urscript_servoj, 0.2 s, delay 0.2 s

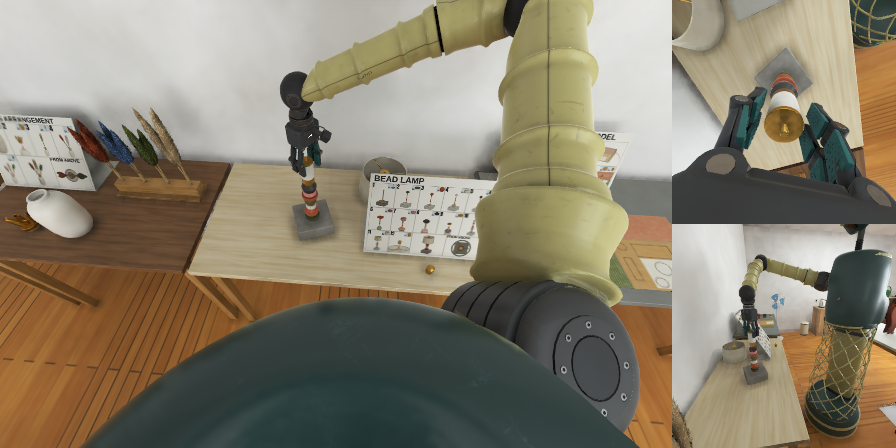R joints 116 48 46 107 101 63 -148, 718 -281 323, 0 0 -100, -32 95 0, 53. Torso joints 819. Base. Head -30 55. Camera 113 -37 917, 50 -29 -82, -50 -87 0
servoj([2.0234, 0.8291, 0.8116, 1.8670, 1.7627, 1.1024, -2.5878])
rq_move(134)
set_torso([0.819])
set_base([0.000, 0.000, 0.0000])
set_head([-0.5230, 0.9583])

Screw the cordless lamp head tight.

servoj([2.0274, 0.8257, 0.8045, 1.8653, 1.7680, 1.0976, -2.4886])
rq_move(179)
set_base([0.000, 0.000, 0.0003])
set_head([-0.5205, 0.9571])
